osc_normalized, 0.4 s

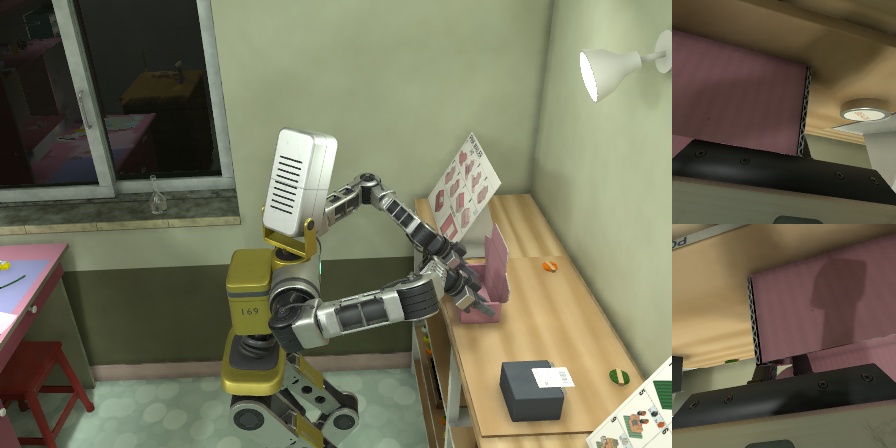R 564 -1 52, 75 2 -67, 0 100 2, 18. L 562 185 41, 74 -1 -68, 1 100 -1, 9. Base. Camera 169 -1349 1121, -1 87 -50, 100 -2 -4

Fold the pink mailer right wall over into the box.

[-0.005, -0.002, 0.001, 0.004, 0.001, 0.000, 0.87, 0.000, 0.000, 0.000, 0.000, 0.000, 0.000, 1.00, 0.000, 0.000, 0.000]
